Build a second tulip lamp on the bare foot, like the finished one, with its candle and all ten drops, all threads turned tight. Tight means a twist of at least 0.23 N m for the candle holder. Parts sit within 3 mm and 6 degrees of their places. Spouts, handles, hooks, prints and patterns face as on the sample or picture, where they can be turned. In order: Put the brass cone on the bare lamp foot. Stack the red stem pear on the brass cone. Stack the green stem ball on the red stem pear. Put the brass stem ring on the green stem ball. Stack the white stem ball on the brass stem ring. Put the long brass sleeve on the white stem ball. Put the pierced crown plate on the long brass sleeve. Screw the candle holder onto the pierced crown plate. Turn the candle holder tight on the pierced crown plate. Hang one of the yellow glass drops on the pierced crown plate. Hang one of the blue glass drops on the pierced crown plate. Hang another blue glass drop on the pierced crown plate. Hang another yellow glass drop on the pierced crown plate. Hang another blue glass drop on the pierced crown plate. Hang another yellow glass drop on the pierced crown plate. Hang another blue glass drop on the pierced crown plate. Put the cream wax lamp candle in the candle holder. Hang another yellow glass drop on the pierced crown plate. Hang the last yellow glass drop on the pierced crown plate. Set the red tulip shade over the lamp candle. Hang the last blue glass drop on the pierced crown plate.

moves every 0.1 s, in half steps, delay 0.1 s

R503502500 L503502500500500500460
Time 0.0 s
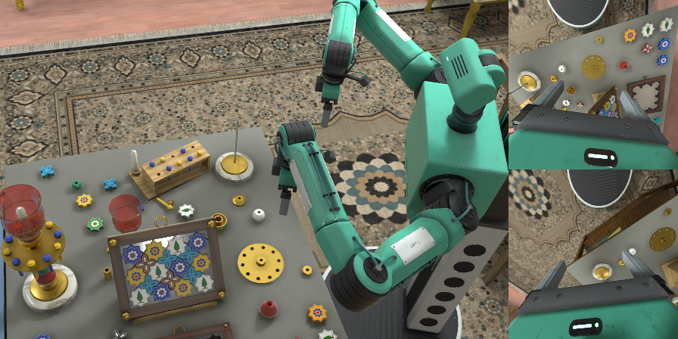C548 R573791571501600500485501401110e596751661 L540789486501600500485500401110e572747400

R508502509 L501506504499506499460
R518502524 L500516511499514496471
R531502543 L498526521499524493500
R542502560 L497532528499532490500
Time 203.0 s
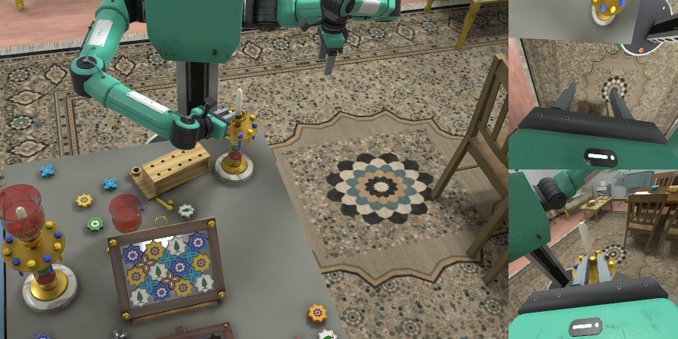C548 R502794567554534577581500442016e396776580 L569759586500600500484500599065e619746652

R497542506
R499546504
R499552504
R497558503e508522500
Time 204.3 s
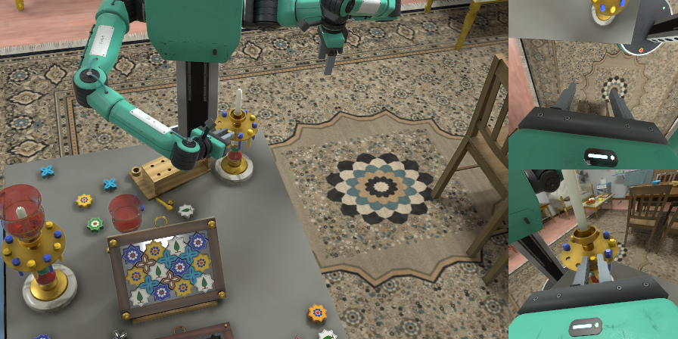C548 R502814567555533577581500442016e397787580 L569759586500600500484500599065e619746652

R497506506501500499510
hold
hold
hold
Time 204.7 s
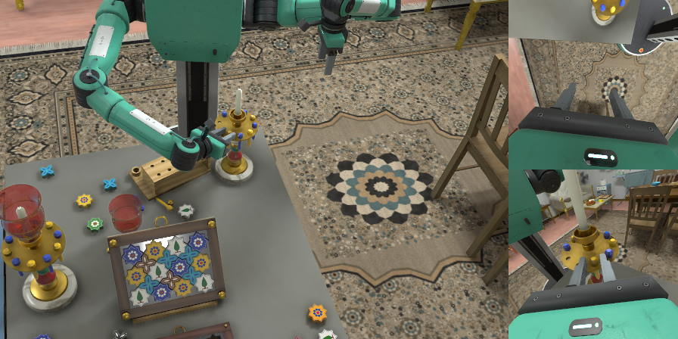C548 R502814567555532577581500442026e397788580 L569759586500600500484500599065e619746652

hold
R493500496
R487496487
R482490479
R476486473499502501500
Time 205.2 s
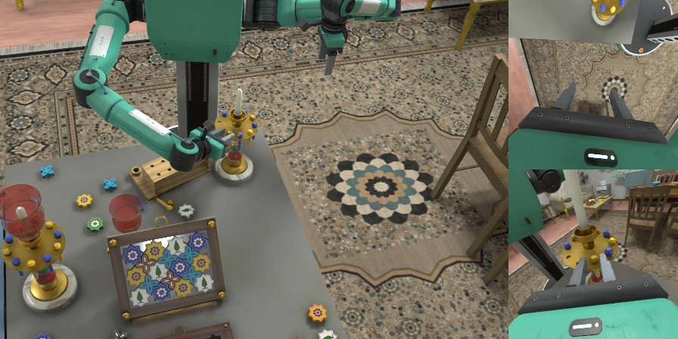C548 R501813565555532577581500442026e397787580 L569759586500600500484500599065e619746652

R469488463496506504500
R465492459490514507500
R471504467484520513500
R476514479481526515500
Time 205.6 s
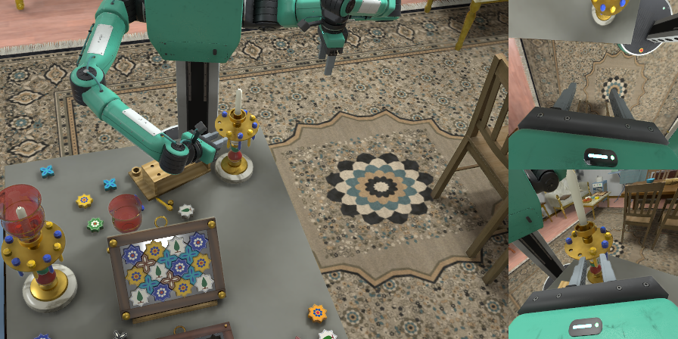C548 R495811557559538571577501436026e391783581 L569759586500600500484500599065e619746652

R480518483481528518500
R480516483481528518500e459458507
R482518481483530520500e463450508
R479518481484530521500e467448510
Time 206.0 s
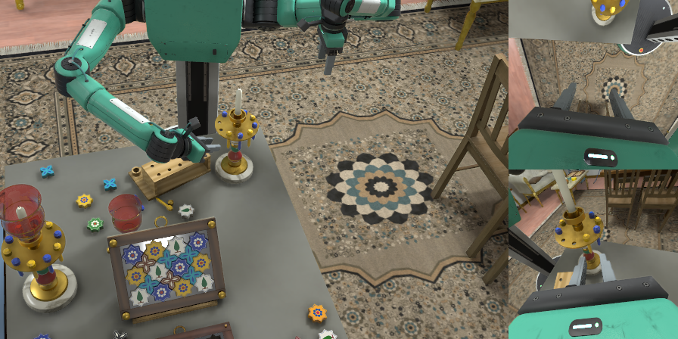C548 R491815552565555552562501422026e381774582 L569759586500600500484500599065e619746653

R478518483486530522500e473454510
R478518483487528524500e480452511
R476518481487528524500
R478518483488528525500
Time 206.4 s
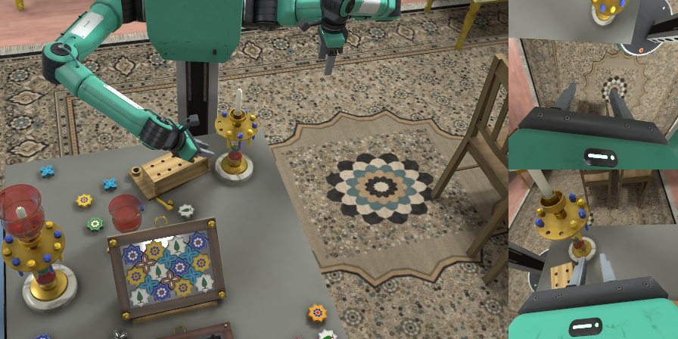C548 R486819548563571532544501410026e375764585 L569759586500600500484500599065e619746652

R476522484490530524500
R473524484491530525507
R472528483493530527500
R476528484494528525500
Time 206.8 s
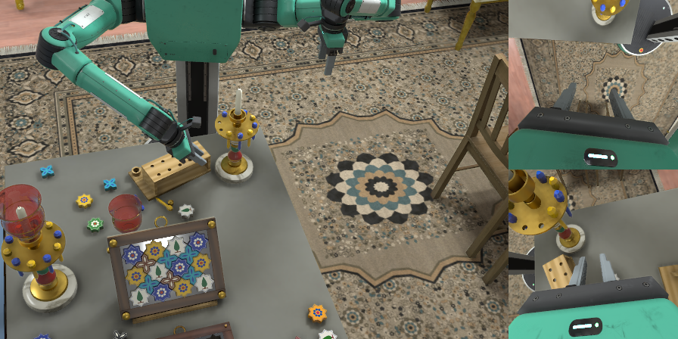C548 R481823544553584513522501403033e376753587 L569759586500600500484500599065e619746652

R476532487497528525500
R473534487498528527500
R472536486498528527500e548458503
R472538486501528527500e552464502
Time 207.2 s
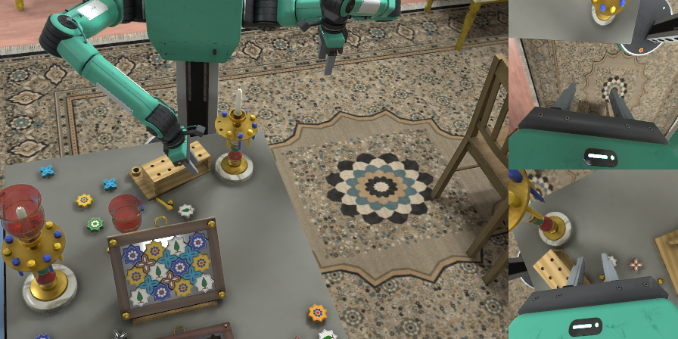C548 R476830540538593501501501400033e384744588 L569759586500600500484500599065e619746652

R472542488501530527500e552482496
R472544488504530527500e540506492
R470548490504528527500e530528485
R472546488505528526500e524540482
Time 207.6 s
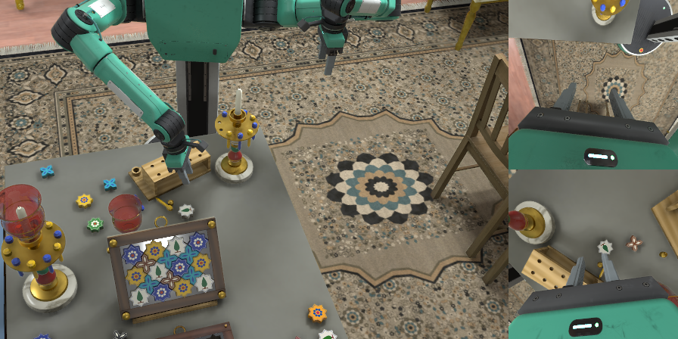C548 R469840537516599497477501403033e392744586 L569759586500600500484500599065e619746652

R472546491508528526500e530544482
R472548491508530526500e531546483
R472548491510528524500e531550483
R472546491511528523500e538548485
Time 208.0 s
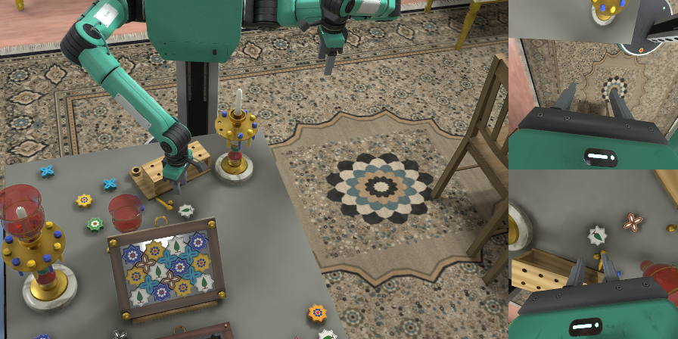C548 R465849535499600501459501409033e397754583 L569759586500600500484500599065e619746652

R473546493512528524500e535556488
R475544494514528523500e535562488
R477538497513524519500
R482530498510518513500
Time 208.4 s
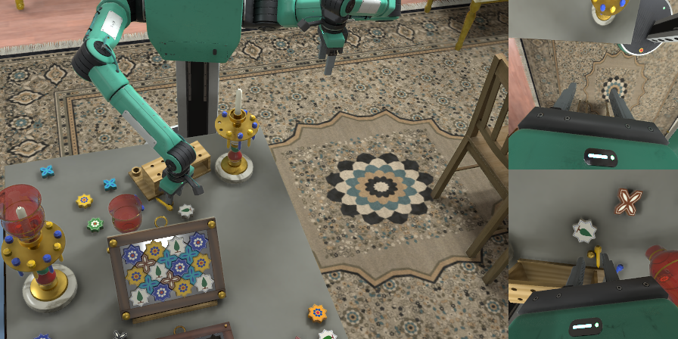C548 R459858533484598513441501420033e404766580 L569759586500600500484500599065e619746652

R490516501504510507500
R494504500
hold
R499500501500500500500
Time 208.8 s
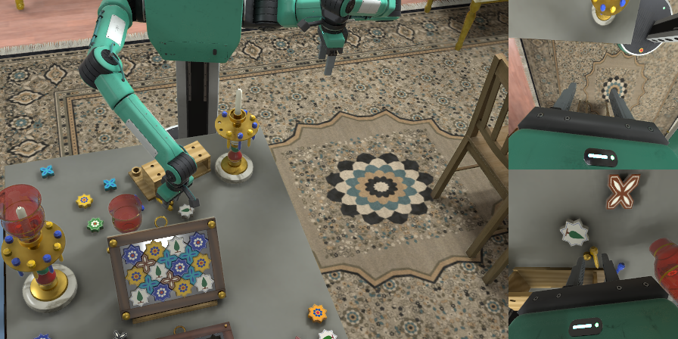C548 R458861532480596517435500424033e406768580 L569759586500600500484500599065e619746652

hold
hold
R499502501
hold
R499502501
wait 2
R500498500
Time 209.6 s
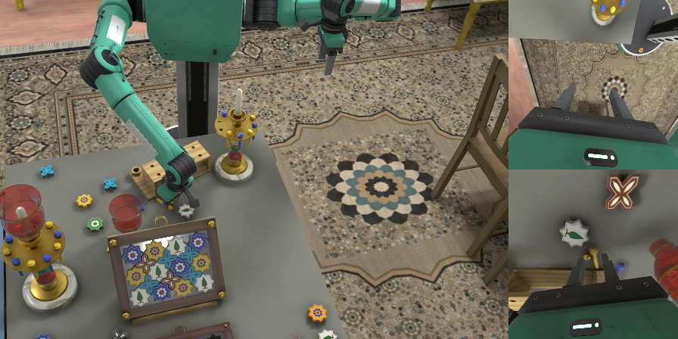C548 R458861532480596517435500424033e406768580 L569759586500600500484500599065e619746652

R500496497
hold
hold
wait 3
R497514500500500500492
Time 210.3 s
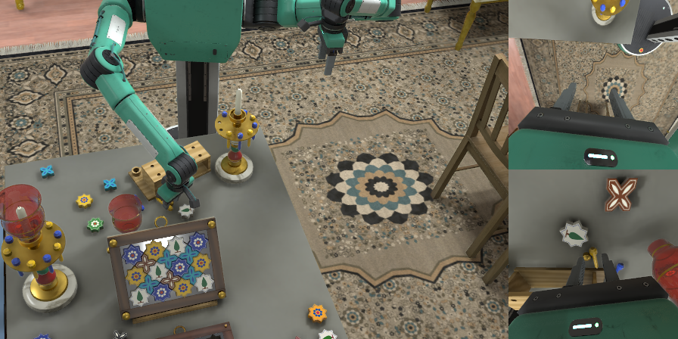C548 R458861532480596517435500424033e407768580 L569759586500600500484500599065e619746652

R497528500e501528499
R497532503e497536497
R496526501e500530497
R497522503
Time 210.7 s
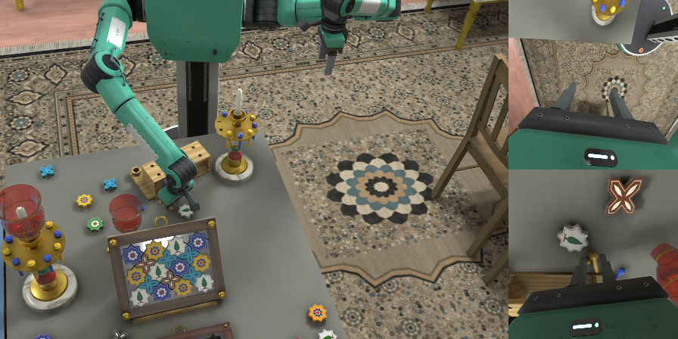C548 R458866532480596518435500424025e406774580 L569759586500600500484500599065e619746652

R497520503
R499514501
hold
hold
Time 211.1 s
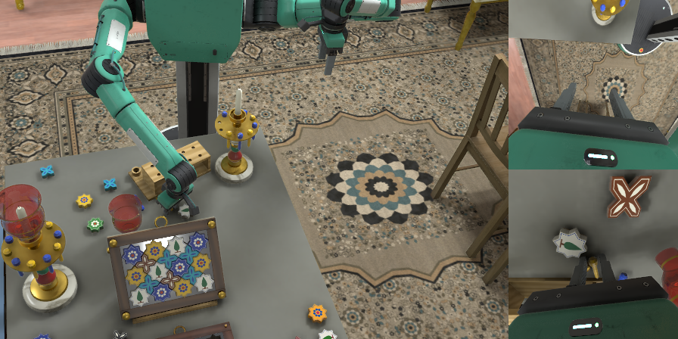C548 R458869532480596518435500424025e407776580 L569759586500600500484500599065e619746652

R499498501500500500475
hold
hold
hold
